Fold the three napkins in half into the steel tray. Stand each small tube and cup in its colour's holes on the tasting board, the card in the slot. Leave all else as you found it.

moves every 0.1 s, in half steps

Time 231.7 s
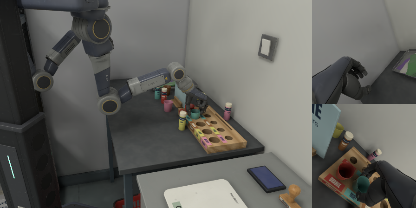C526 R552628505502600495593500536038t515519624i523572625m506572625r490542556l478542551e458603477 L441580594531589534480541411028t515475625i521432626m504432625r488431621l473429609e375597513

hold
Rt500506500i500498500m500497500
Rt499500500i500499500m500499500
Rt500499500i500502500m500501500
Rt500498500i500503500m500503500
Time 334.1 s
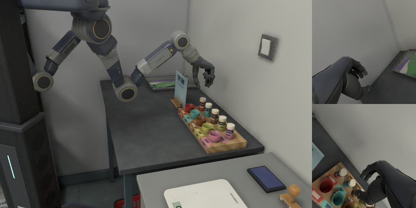C526 R557596512511598486590496544032t515524624i524570626m506570625r490540566l478539560e472595494 L441580594531589534480541411028t515475625i521432626m504432625r488431621l473429609e375597513

R459476577515514506500
R463486575513510505500
R467494574510508503500
R467498574508508503500
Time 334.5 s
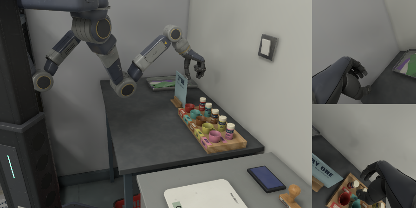C526 R549593530507600494593496536032t515524624i524570626m506570625r490540566l478539560e469594499 L441580594531589534480541411028t515475625i521432626m504432625r488431621l473429609e375597513

R467498574508510503500
R467498574510510503500
R468498572508508501500
R475504557504504502500
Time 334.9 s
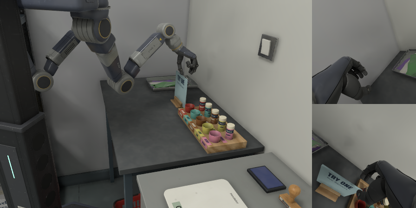C526 R543593547505600500596496529032t515524624i524570626m506570625r490540566l478539560e466592504 L441580594531589534480541411028t515475625i521432626m504432625r488431621l473429609e375597513

R481510545
R484514536
R486514532
R490508519
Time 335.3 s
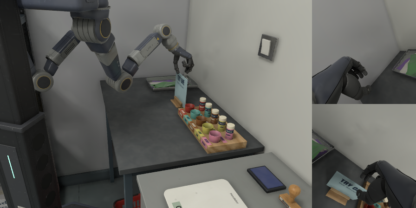C526 R539596556504600501596496528032t515524624i524570626m506570625r490540566l478539560e465591506 L441580594531589534480541411028t515475625i521432626m504432625r488431621l473429609e375597513

hold
hold
hold
R498508498t500501500i500498500m500499500
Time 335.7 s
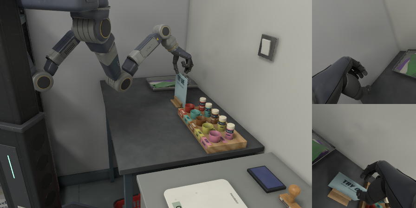C526 R539596557504600501596496528032t515524624i524570626m506570625r490540566l478539560e465591506 L441580594531589534480541411028t515475625i521432626m504432625r488431621l473429609e375597512

R498518498t500506499i500496499m500497499r500500499l501500499
R498522498t500503500i500496500m500496500r500500501l501500500
R498522498t500503500i500497500m500498500r501500500
R498522498t500508499i499495499m500496499r500500498l500500498
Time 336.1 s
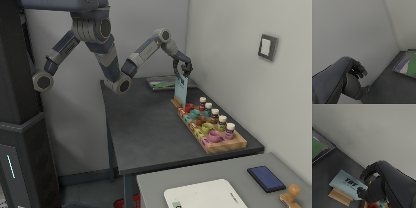C526 R539601557504600501596496528023t515528624i524566626m506567625r490540566l479539559e463593504 L441580594531589534480541411028t515475625i521432626m504432625r488431621l473429609e375597513

R500520498t499500500i500498500m500499500r499500500l500499500
R498512498t500505499i500497499m500496499r500500499l500500499
Rt500497501i501502501m500500501r500500501l500500501
hold
R498498498r500500501l500500501
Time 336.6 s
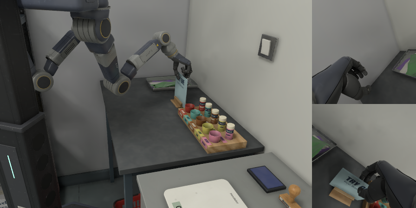C526 R539604557504600501596496529021t515529624i524565626m506565625r490540566l479539559e463594502 L441580594531589534480541411028t515475625i521432626m504432625r488431621l473429609e375597513

Rt500503500i500495500m500496500
Rt500505500i500493500m500494500
Rt500505500i500493499m500494500
Rt500504500i500493499m500494499
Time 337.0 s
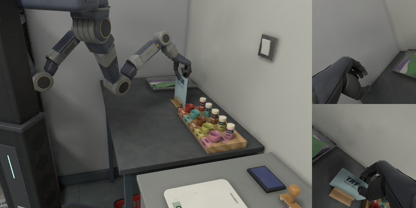C526 R539604557504600501596496529009t515534624i524558625m506559626r490540566l479539559e463594502 L441580594531589534480541411028t515475625i521432626m504432625r488431621l473429609e375597513

Rt500504500i500494500m500494500
Rt500504500i500495500m500495500
Rt500504500i499496500m500495500
Rt500503499i499498499m500499499
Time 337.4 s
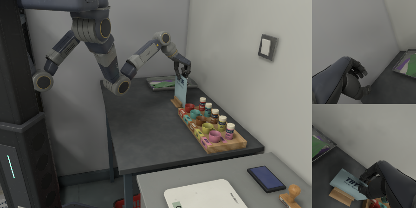C526 R539604557504600501596496529002t515536625i524553626m507553626r490540566l479539559e463594502 L441580594531589534480541411028t515475625i521432626m504432625r488431621l473429609e375597513

Rt501509497i498496498m499497498r500500498l500500498
Rt501514495i498494497m499495497r500500497l501500497
Rt501514495m499494497r500500497
Ri499492497m500493497r500500497l501501497
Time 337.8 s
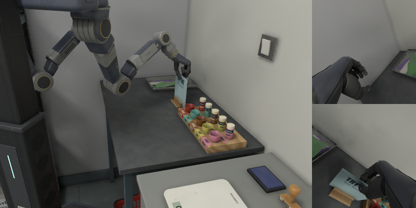C526 R539604557504600501596496529000t515538624i523553625m506553625r490540563l479539557e463594502 L441580594531589534480541411028t515475625i521432626m504432625r488431621l473429609e375597513

Rr500500497
Rr500500497l500500498
Rt501514495r500500497l500500498
R498496498
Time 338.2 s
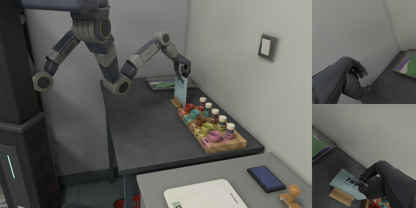C526 R539604557504600501596496528000t515538624i524552625m507553625r490540559l479540553e463594502 L441580594531589534480541411028t515475625i521432626m504432625r488431621l473429609e375597513

R498488498r500501498l500501498
R498478498
R498474500
R498474498r499501499l500501499
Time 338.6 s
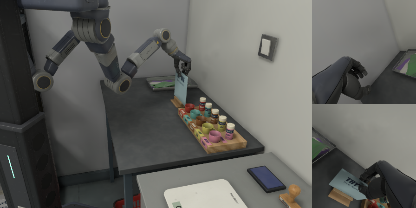C526 R539600557504600501596496529000t515538624i524552625m507553625r490541558l479541552e464593504 L441580594531589534480541411028t515475625i521432626m504432625r488431621l473429609e375597513

R498474498
R498474498
R498474498t502514495r500501499
R498476498
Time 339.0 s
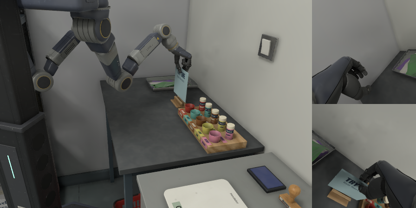C526 R539595557504600501596496529000t515538624i524552625m507553625r490542557l478542551e465591506 L441580594531589534480541411028t515475625i521432626m504432625r488431621l473429609e375597513

R498484498
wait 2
R496498498
R498498498
R510496501
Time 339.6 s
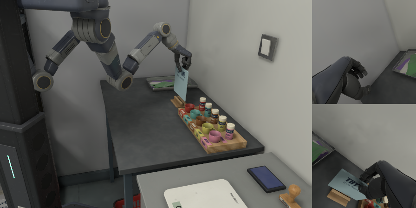C526 R539594557504600501596496529000t515538624i524552625m507553625r490542556l478542551e465590507 L441580594531589534480541411028t515475625i521432626m504432625r488431621l473429609e375597513

R525496505
R529498507502502500500
R531498506
R547496505500504498500
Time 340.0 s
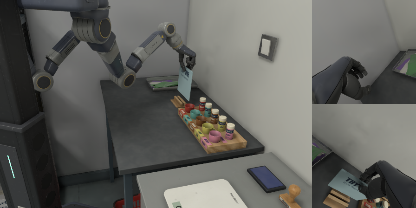C526 R546594558504600501596496528000t515538624i524552625m507553625r490542556l478542551e469587509 L441580594531589534480541411028t515475625i521432626m504432625r488431621l473429609e375597513

R561496503500504498500
R566496494
R564498482502502500500
R556498465502504500500
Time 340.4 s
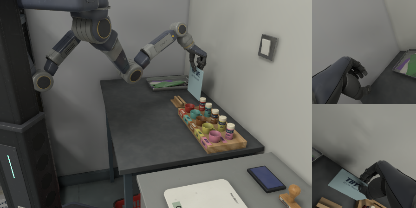C526 R560593557504600501597496525000t515538624i524552625m507553625r490542556l478542551e477582512 L441580594531589534480541411028t515475625i521432626m504432625r488431621l473429609e375597512

R549498452500504498500
R539496439
R530496430
R522498427
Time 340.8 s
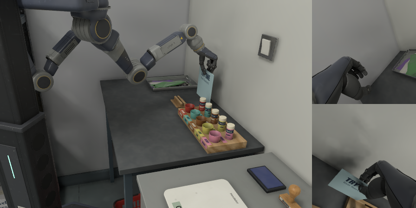C526 R570593545505600501597495524000t515538624i524552625m507553625r490542556l478542551e482582509 L441580594531589534480541411028t515475625i521432626m504432625r488431621l473429609e375597512

R518498427
R518498429
R518498429
R518500429
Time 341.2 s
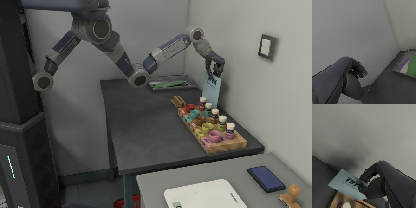C526 R575593530505600501597495524000t515538624i524552625m507553625r490542556l478542551e484584504 L441580594531589534480541411028t515475625i521432626m504432625r488431621l473429609e375597513

R518500429
R518498427
R518498427
R518498429
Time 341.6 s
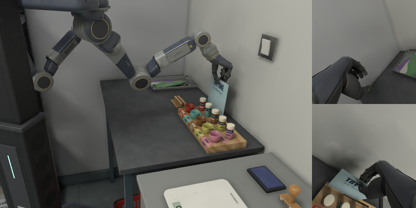C526 R579594514505600501597495524000t515538624i524552625m507553625r490542556l478542551e487585499 L441580594531589534480541411028t515475625i521432626m504432625r488431621l473429609e375597513

R518498429
R515500436
R514502444
R509502459
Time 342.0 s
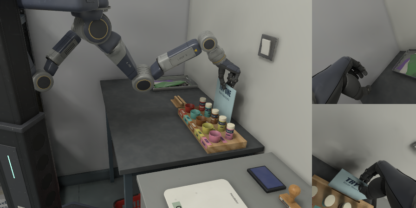C526 R583594500505600501597495524000t515538624i524552625m507553625r490542556l478542551e491585495 L441580594531589534480541411028t515475625i521432626m504432625r488431621l473429609e375597513

R505502473
R500500486
hold
hold
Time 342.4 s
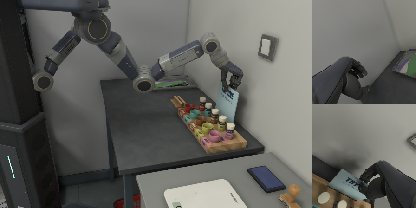C526 R584595497505600501597495524000t515538624i524552625m507553625r490542556l478542551e492585494 L441580594531589534480541411028t515475625i521432626m504432625r488431621l473429609e375597513

R498500498e499498506
R498504496e497498506
R498506496
R498506496
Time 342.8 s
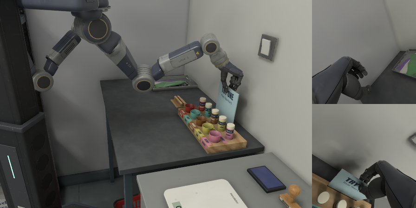C526 R584596496505600501597495524000t515538624i524552625m507553625r490542556l478542551e491585495 L441580594531589534480541411028t515475625i521432626m504432625r488431621l473429609e375597512

R498504498
hold
hold
hold
R498500498
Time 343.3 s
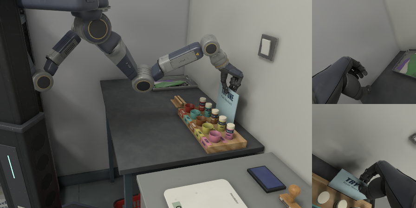C526 R584597496505600501597495524000t515538624i524552625m507553625r490542556l478542551e491585495 L441580594531589534480541411028t515475625i521432626m504432625r488431621l473429609e375597512

R498502498
R496504498
R496504498
R498502498t502514495i498494498m499493496r500501499
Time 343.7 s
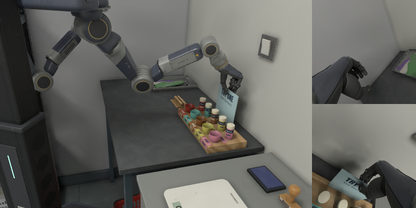C526 R584598496505600501597495524000t515538624i524552625m507553625r490542556l478542551e491586494 L441580594531589534480541411028t515475625i521432626m504432625r488431621l473429609e375597512

R498502498
hold
hold
hold
R498502498
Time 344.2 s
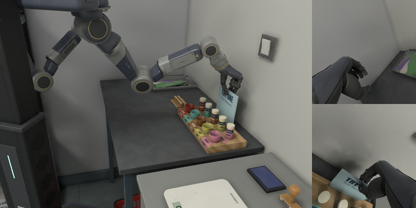C526 R584599496505600501597495524000t515538624i524553626m506553625r490543556l478542551e490586494 L441580594531589534480541411028t515475625i521432626m504432625r488431621l473429609e375597512

R498506498
R498508498
R498508498
R496508498
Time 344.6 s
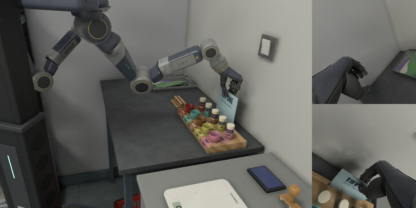C526 R584601496505600501597495524000t515538624i524553626m506553625r490543556l478542551e490586494 L441580594531589534480541411028t515475625i521432626m504432625r488431621l473429609e375597512

R496506498
R498502498
R498500498
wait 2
R498500498
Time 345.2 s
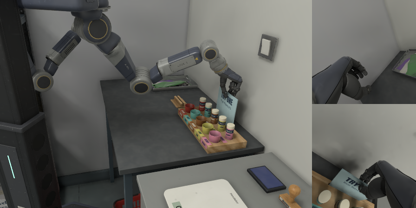C526 R584602496505600501597495524000t515538624i524553626m506553625r490543556l478542551e489587494 L441580594531589534480541411028t515475625i521432626m504432625r488431621l473429609e375597512

R498502498
R496502498
R496502498
hold
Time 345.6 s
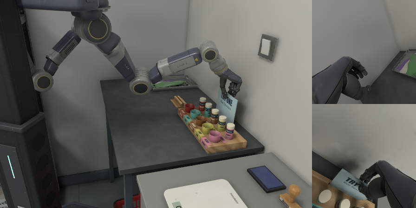C526 R584603496505600501597495524000t515538624i524553626m506553625r490543556l478542551e489587493 L441580594531589534480541411028t515475625i521432626m504432625r488431621l473429609e375597512

hold
R498498498
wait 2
R498500498
R498502498
R498504498
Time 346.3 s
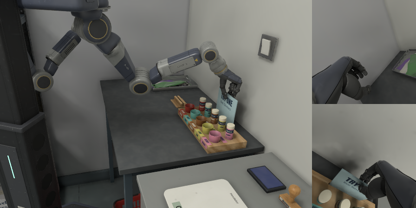C526 R584603496505600501597495524000t515538624i524553626m506553625r490543556l478542551e489588493 L441580594531589534480541411028t515475625i521432626m504432625r488431621l473429609e375597512

R498504498
hold
R498504498
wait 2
Rt501507498i499497499m500497499
Rt500499500i500499500m500499500
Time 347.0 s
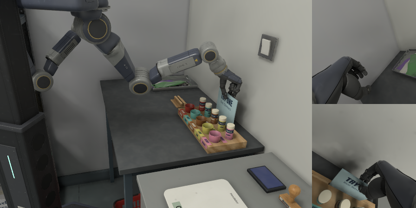C526 R584603496505600501597495524000t515538624i524553626m506553625r490543556l478542551e488588493 L441580594531589534480541411028t515475625i521432626m504432625r488431621l473429609e375597513

Rt500498500i500502500m500501500
Rt500498500i500503500m500503500
Rt500497500i500504500m500504500
Rt500493500i500510500m500509500r500499502l500499501
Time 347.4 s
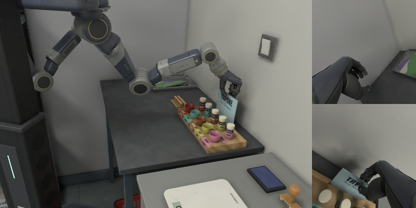C526 R584604496504600501597495524006t515534624i524556626m506556625r490543556l478542551e488588493 L441580594531589534480541411028t515475625i521432626m504432625r488431621l473429609e375597513

Rt500490500i500513500m500512500r500497503l500499503
Rt500493500r500498506l500499503
Rr500499504l501499506
hold
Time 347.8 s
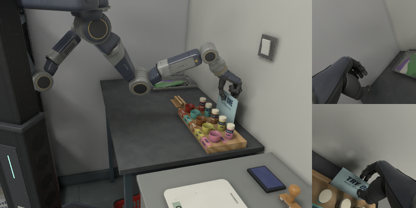C526 R584604496505600501597495524027t515526624i524568626m506568625r490540561l478540555e488588493 L441580594531589534480541411028t515475625i521432626m504432625r488431621l473429609e375597512

Rr500500502l501499504
Rr500500502
Rr500500502
R498496498r500500502
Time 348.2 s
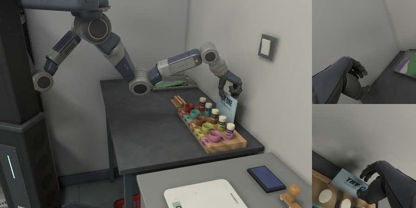C526 R584604496505600501597495524028t515525624i524569626m506568625r490540564l479539559e488588493 L441580594531589534480541411028t515475625i521432626m504432625r488431621l473429609e375597512

Rr500500502
R496496498r500500502
R496496498
R498496498
R498496498
R498496498
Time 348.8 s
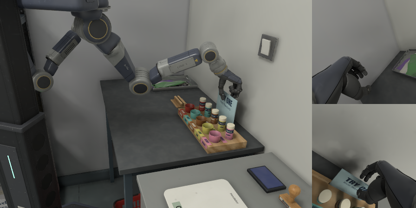C526 R584603496505600501597495524028t515525624i524569626m506568625r490540566l479539559e488588493 L441580594531589534480541411028t515475625i521432626m504432625r488431621l473429609e375597512

hold
hold
hold
R496482498
R496466498
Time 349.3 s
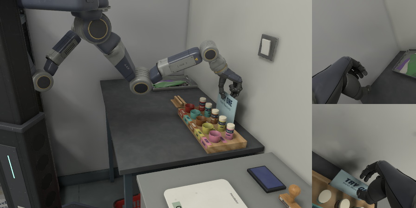C526 R584601496505600501597495524028t515525624i524569626m506568625r490540566l479539559e489587493 L441580594531589534480541411028t515475625i521432626m504432625r488431621l473429609e375597512

R496454498
R492448497
R479448494502500498500
R465452490501500494500
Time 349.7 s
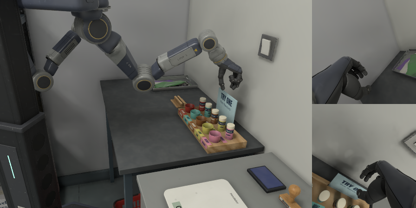C526 R581591496506600501597494524028t515525624i524569626m506568625r490540566l479539559e491585495 L441580594531589534480541411028t515475625i521432626m504432625r488431621l473429609e375597512

R440458487503498490500
R418466484504498485500
R408474485504498485500
R408478487503496488500
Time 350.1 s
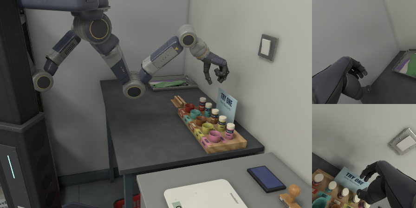C526 R565584493517598504595482525028t515525624i524569626m506568625r490540566l479539559e482592493 L441580594531589534480541411028t515475625i521432626m504432625r488431621l473429609e375597512

R410482486503496490500
R410482486505496491500
R408482487505496491500
R410484486503498490500
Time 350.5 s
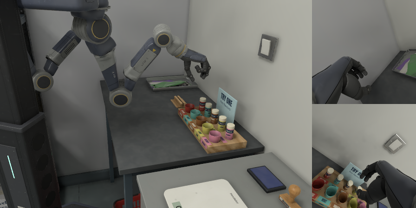C526 R546580490525597507593474527028t515525624i524569626m506568625r490540566l479539559e469599487 L441580594531589534480541411028t515475625i521432626m504432625r488431621l473429609e375597513

R426488489501498492500
R447492492502498496500
R471498497
R490500499
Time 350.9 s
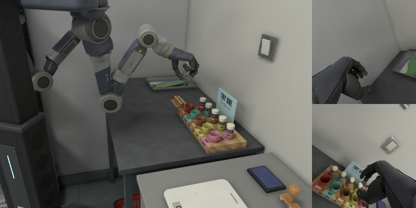C526 R536578489528596508592470527028t515525624i524569626m506568625r490540566l479539559e460602480 L441580594531589534480541411028t515475625i521432626m504432625r488431621l473429609e375597513

hold
hold
hold
hold
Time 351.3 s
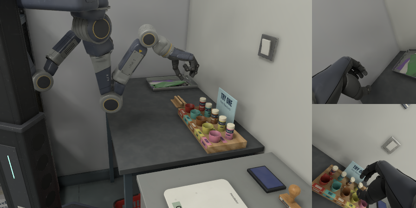C526 R536578489528596508592471527028t515525624i524569626m506568625r490540566l479539559e460602480 L441580594531589534480541411028t515475625i521432626m504432625r488431621l473429609e375597513

hold
hold
hold
hold
